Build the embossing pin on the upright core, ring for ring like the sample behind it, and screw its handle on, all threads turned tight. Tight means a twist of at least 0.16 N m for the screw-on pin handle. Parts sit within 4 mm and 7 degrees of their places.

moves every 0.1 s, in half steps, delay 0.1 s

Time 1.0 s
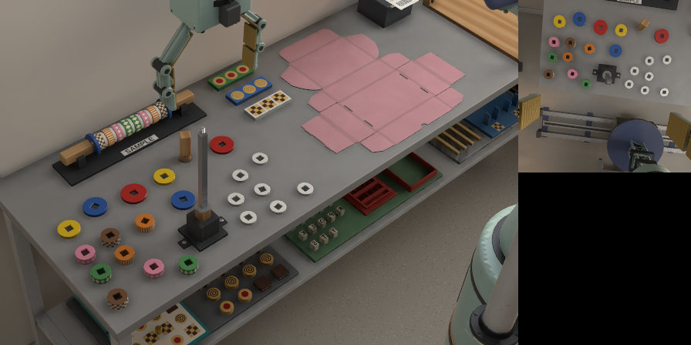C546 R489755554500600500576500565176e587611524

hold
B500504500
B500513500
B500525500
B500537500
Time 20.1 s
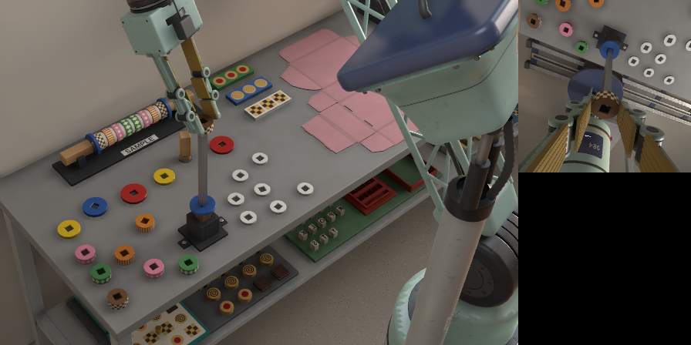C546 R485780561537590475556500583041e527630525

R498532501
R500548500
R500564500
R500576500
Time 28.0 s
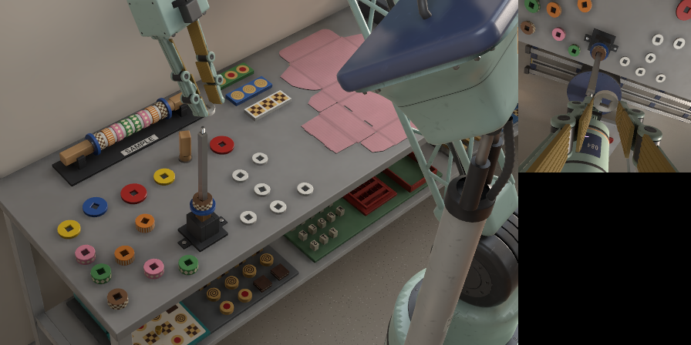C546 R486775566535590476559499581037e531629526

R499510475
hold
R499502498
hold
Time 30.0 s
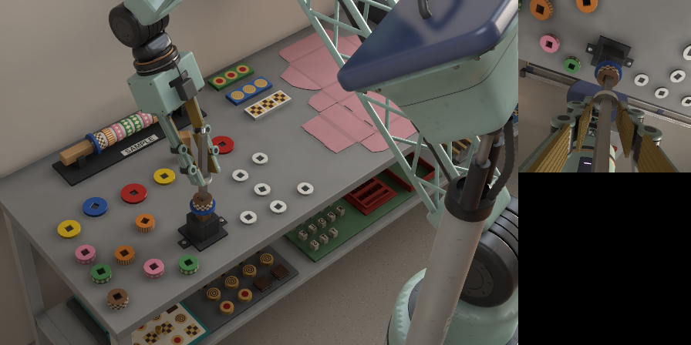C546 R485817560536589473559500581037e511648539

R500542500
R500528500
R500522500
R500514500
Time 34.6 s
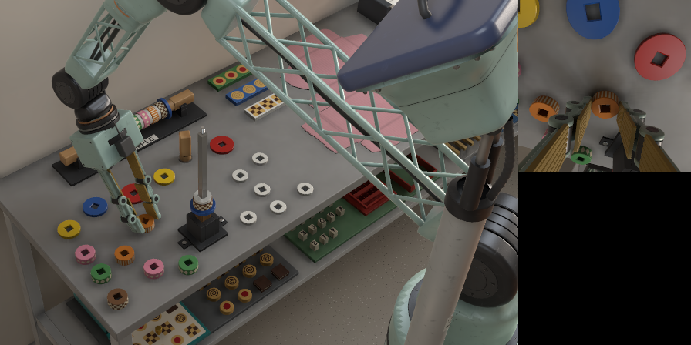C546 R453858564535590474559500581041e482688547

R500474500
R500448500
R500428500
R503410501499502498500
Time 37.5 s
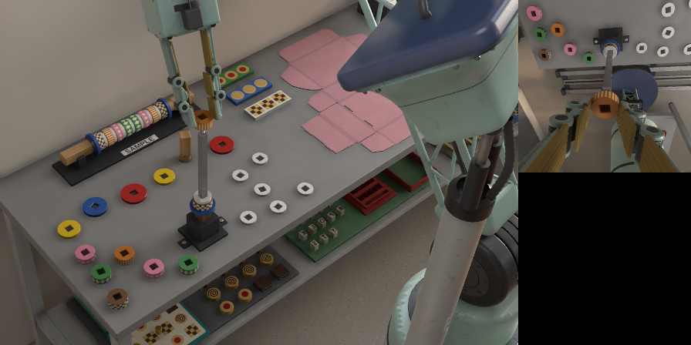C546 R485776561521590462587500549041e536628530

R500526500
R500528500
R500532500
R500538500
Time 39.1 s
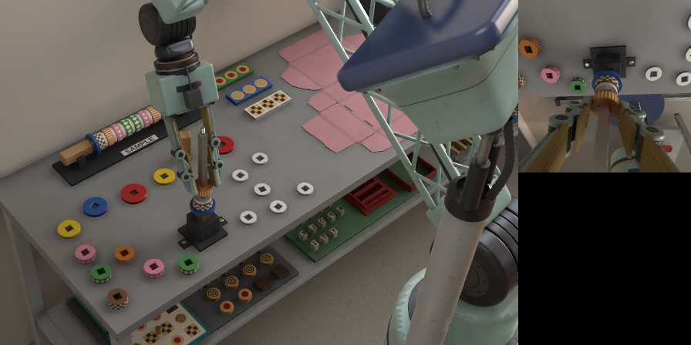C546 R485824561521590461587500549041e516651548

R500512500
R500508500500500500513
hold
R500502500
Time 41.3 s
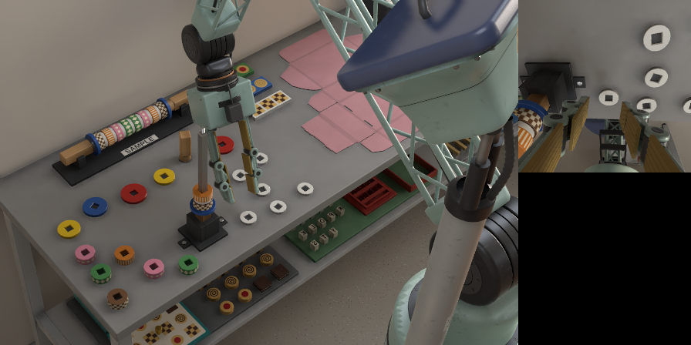C546 R507847576523590462585501553050e520665568

R514514480
R507504492
hold
hold
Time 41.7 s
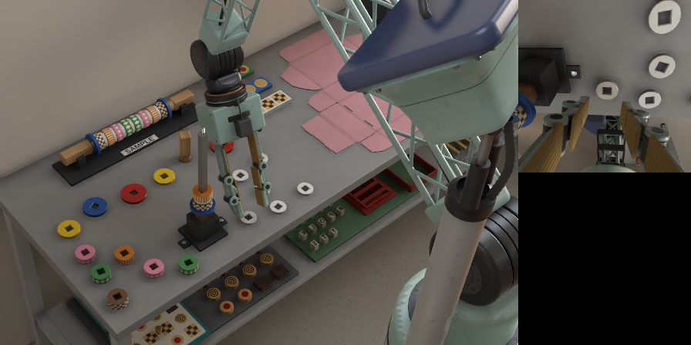C546 R511851571523590463584501555050e520665568

hold
R500510500
R502518499
R502524499
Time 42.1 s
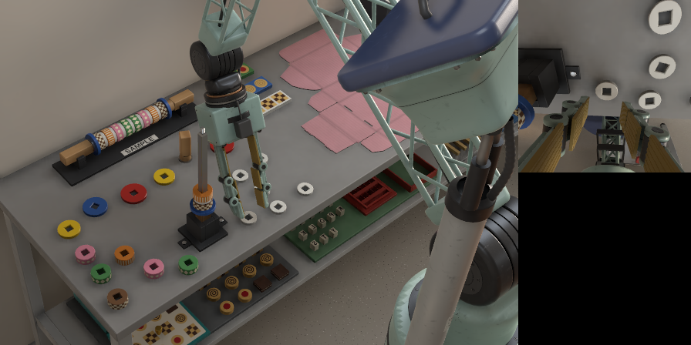C546 R511852571524590463584500555050e519666568

R500526500
R498524501
R500518500
R500510500
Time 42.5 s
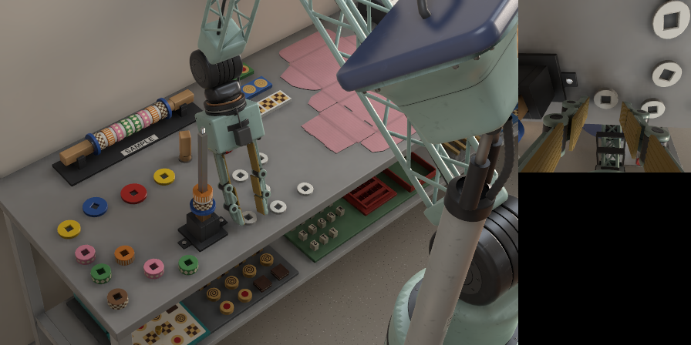C546 R511857571524590463584500555050e517670570

R500506500502500499481
R500504500
hold
R500502500
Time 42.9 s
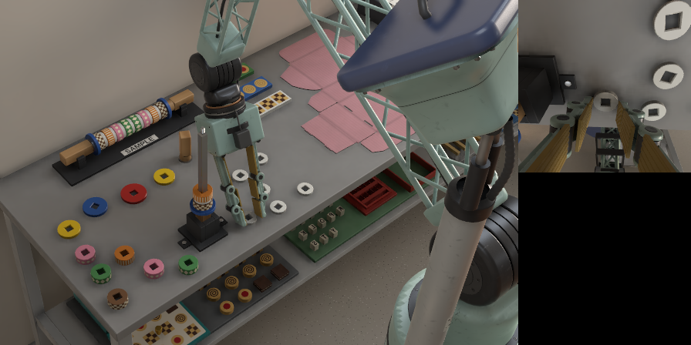C546 R511858571524590463584500555037e517672571

hold
hold
R500502500500500500493
R500502500500500500504
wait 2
R500490500
R500474500
R500448500
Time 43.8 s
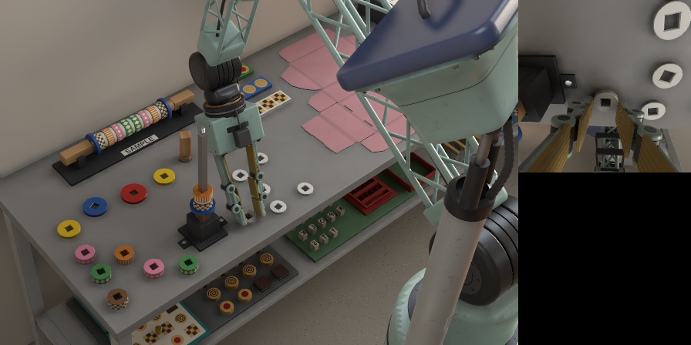C546 R511857571524590463584500555037e517671570

R498426501
R498410501
R496402500
R492398502
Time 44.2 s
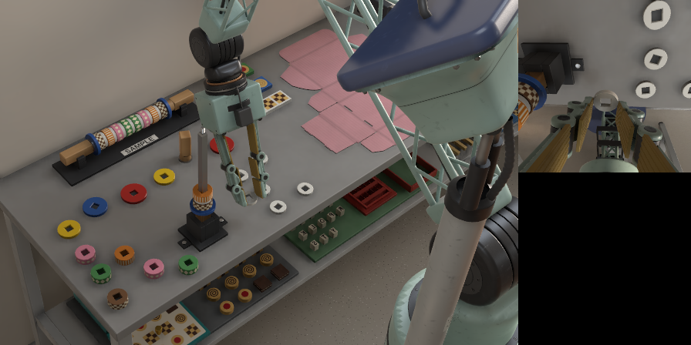C546 R510840572523591465584500555037e522659564

R490396503496498498500
R488398503
R483400503
R479400503
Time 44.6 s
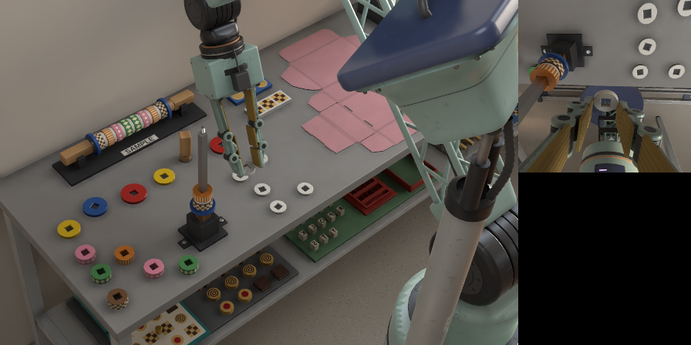C546 R508817572524591465583500555037e530644553

R476400502497498499500
R472402500
R468404498
R465406495496500498500
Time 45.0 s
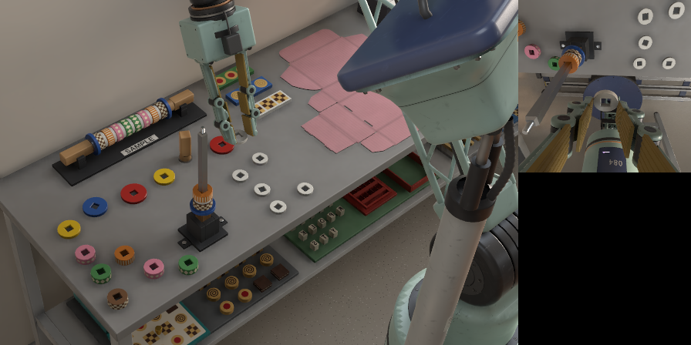C546 R503795573524591465583500556037e536634542

R458408487
R448422475
R446442462
R451474457497498499500
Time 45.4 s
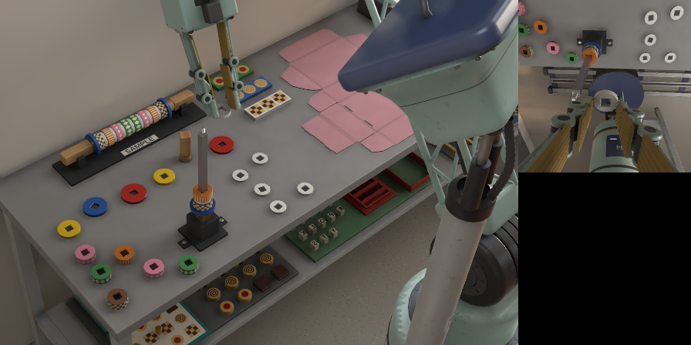C546 R493776569524591465583499556037e539628533

R463500457
R475514468
R486512480
R495506491
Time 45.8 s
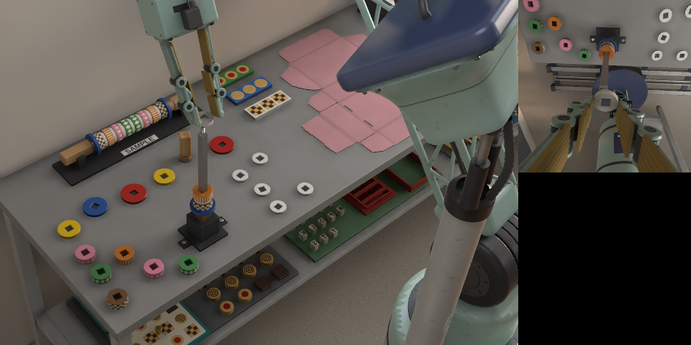C546 R486776561526590465582499557037e534628528

hold
hold
hold
hold
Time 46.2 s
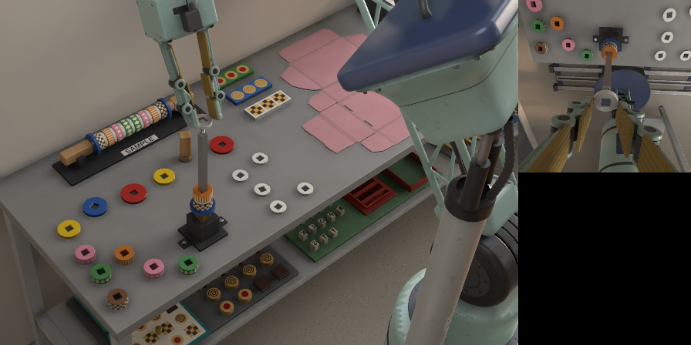C546 R486776560525590464582500557037e534628528

R500510500
R501522497
R499530498
R500532500
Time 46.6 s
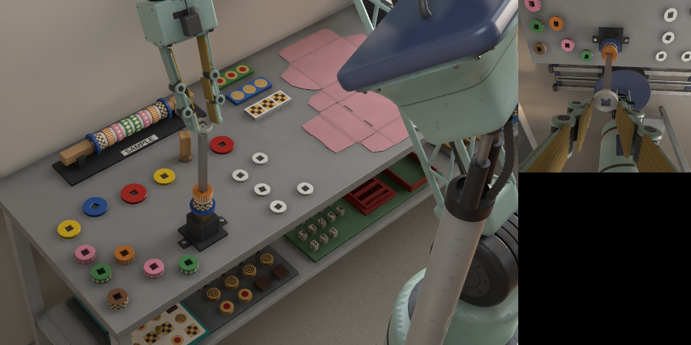C546 R486779560525590464582500557037e533628529

R501536502
R500542500
R500560500
R500578500
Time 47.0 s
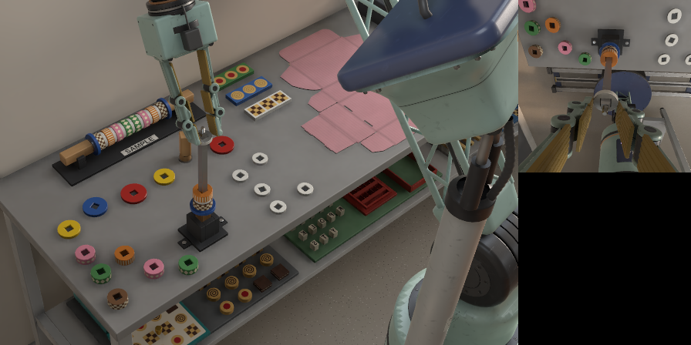C546 R486788560525590464582500557037e530632532

R498588501
R500588500501500502500
R500584500
R500578500
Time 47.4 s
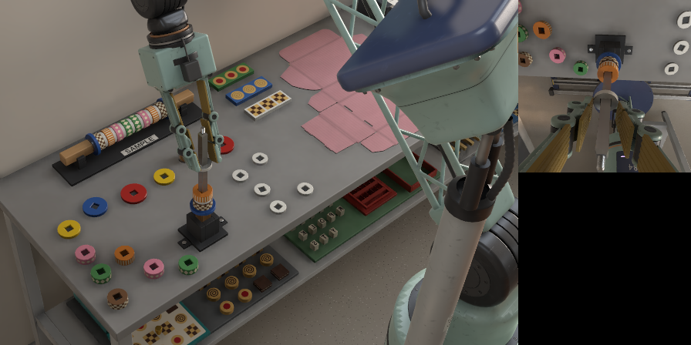C546 R486808560526589463582500557037e522641539

R500562500
R500546500
R500530500
R500522500
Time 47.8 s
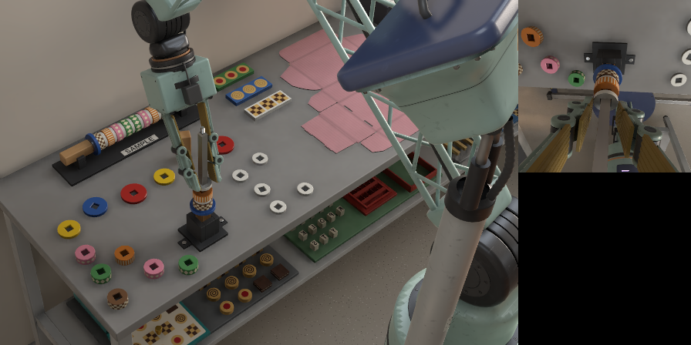C546 R486820560525590463582500557037e516648545

R500514500
R500508500500500500513
R500504500
hold
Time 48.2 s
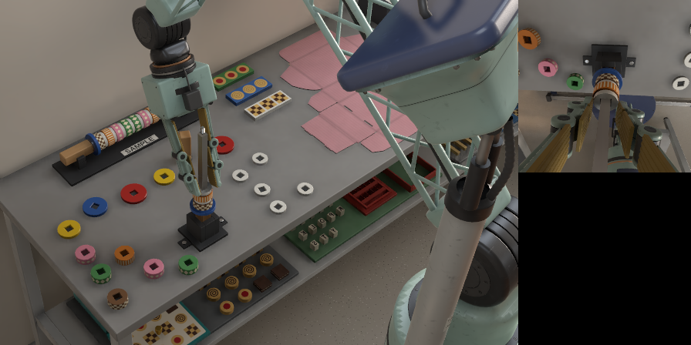C546 R486823560525590464582500557038e515650546

hold
R500500500
hold
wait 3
R491498508501500502504
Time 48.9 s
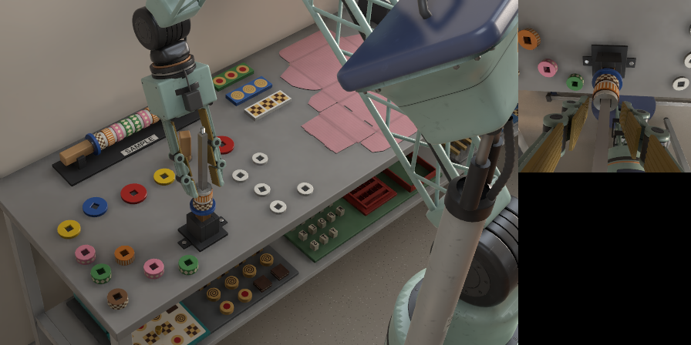C546 R486824560525590464582500557050e515651546

R480494517504500502500
R458492527507500505500
R438496529511500507500
R424512512515500510500
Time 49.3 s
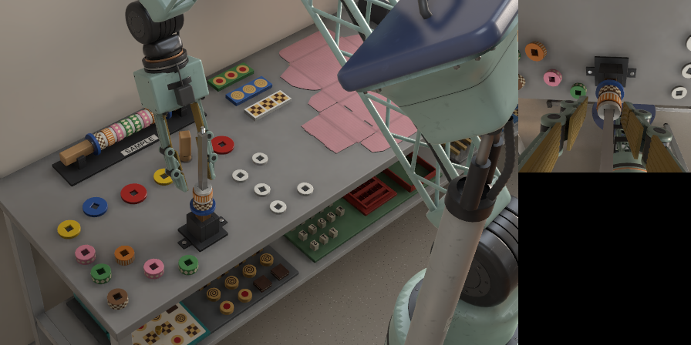C546 R479822564523592467582500557054e514651545

R419528485517500513500
R432544454520500514500
R450554434521500516500
R469560423522500517500
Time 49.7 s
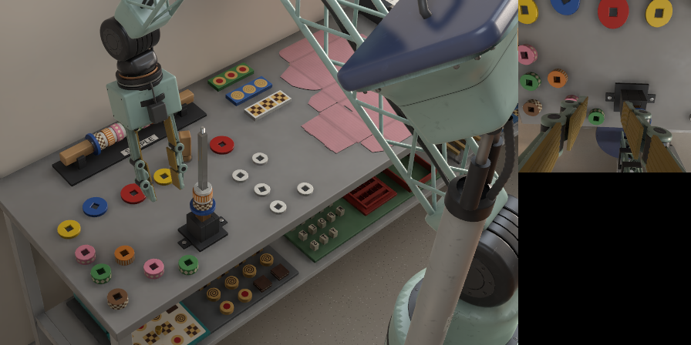C546 R463829559516596479582499557054e507652539

R481562421522500517500
R491560422521500516500
R500556424518500515500
R504546435512500512500
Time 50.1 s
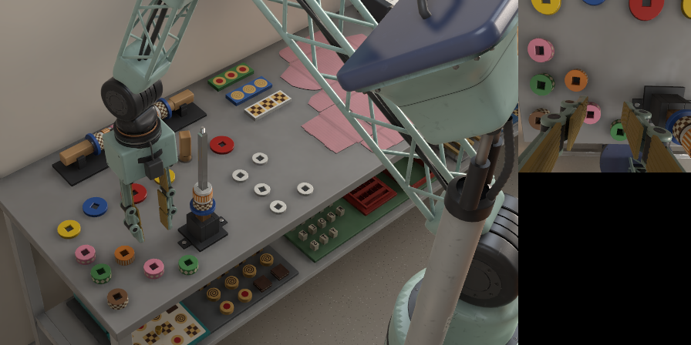C546 R460843543506600494582499557054e499651526

R506538450507500508500
R507526468503500505500
R504516479502500503500
hold
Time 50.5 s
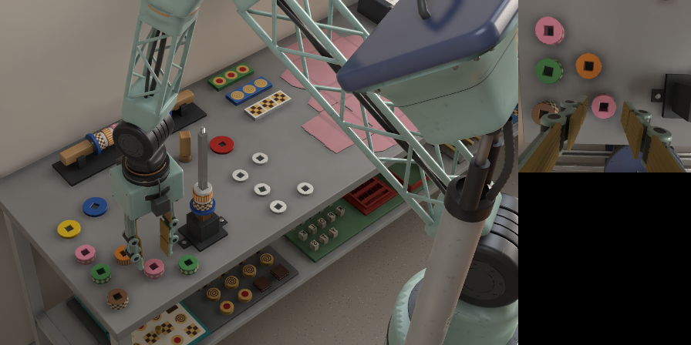C546 R461850533500600500582500557054e494653518

hold
hold
R500500500
R500502500
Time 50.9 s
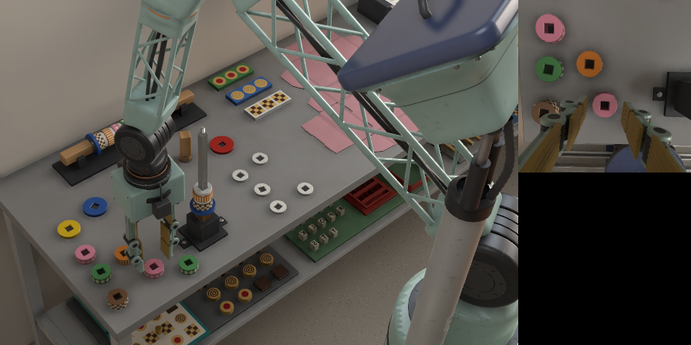C546 R461851532500600500582500557054e493653517

R502508499
R502518499
R500524500
R500526500
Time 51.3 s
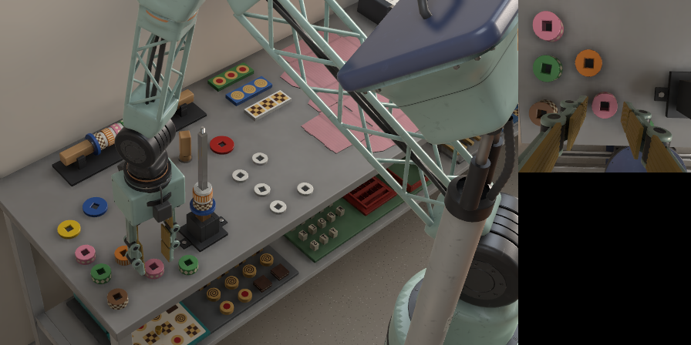C546 R461854532500600500582500557054e492655518

R500524500
R500518500
R500510500
R500506500500500500481
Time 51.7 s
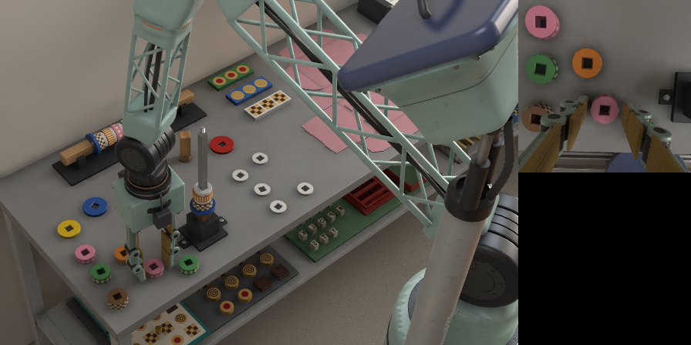C546 R461858532500600500582500557054e489659520

R500504500
R500504500
hold
hold
R500502500500500500493
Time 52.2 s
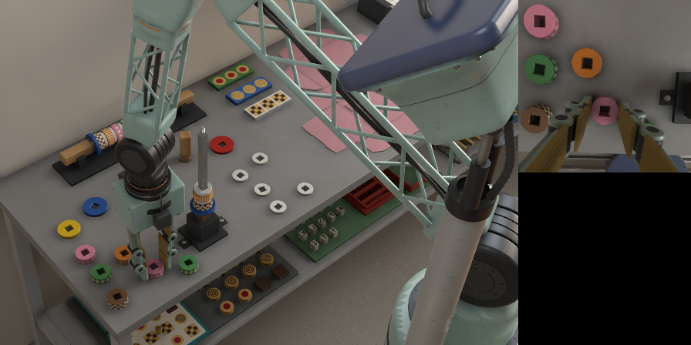C546 R461859532500600500582500557041e488660520

R500502500500500500504
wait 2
R500490500
R500474500
R503444501
R501422502
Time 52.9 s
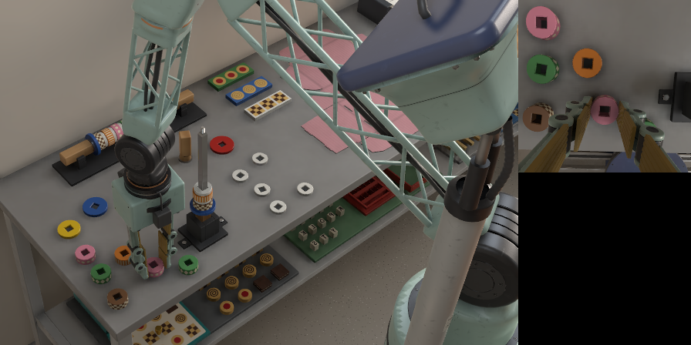C546 R461856532500600500582500557041e490658519

R504406502499498498500
R505398504499498498500
R508394509499498498500
R509396511
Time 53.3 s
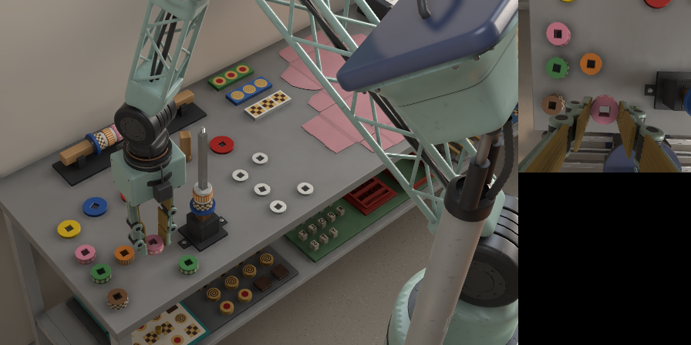C546 R462836533499600500582500558041e503643514

R513398514499498498500
R515398517
R517396520499498498500
R519398524
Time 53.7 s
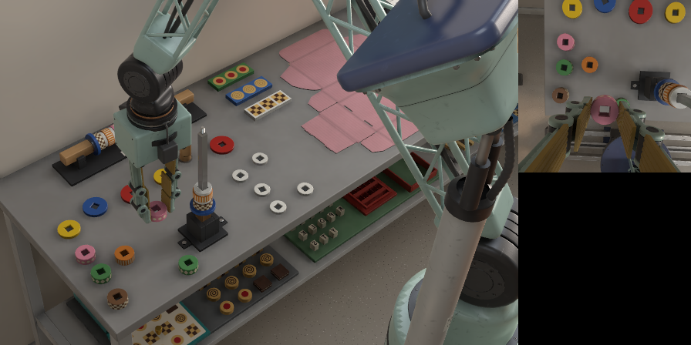C546 R464814536499600500581501559041e520628508

R525400527500498496500
R528404532
R532408539501498497500
R538414545
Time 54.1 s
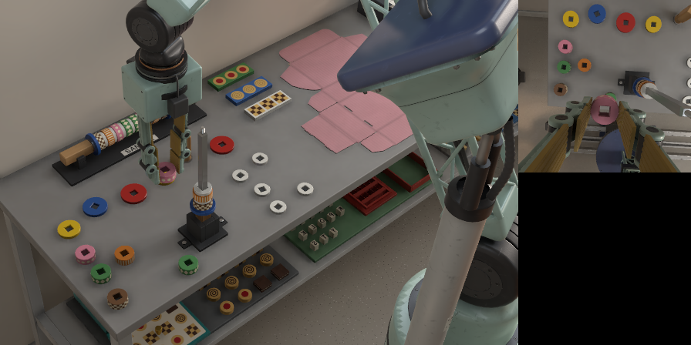C546 R469791541499600500580501560041e537617504

R546428552499498498500
R550446559
R549476557
R542502548
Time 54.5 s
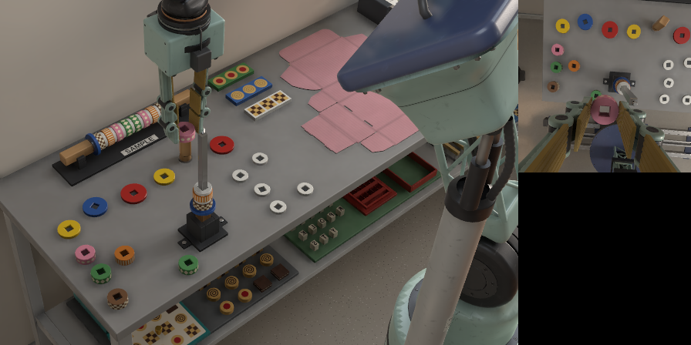C546 R479775552498600499579502561041e552611503

R528514532
R517514518
R507508508
R502504503
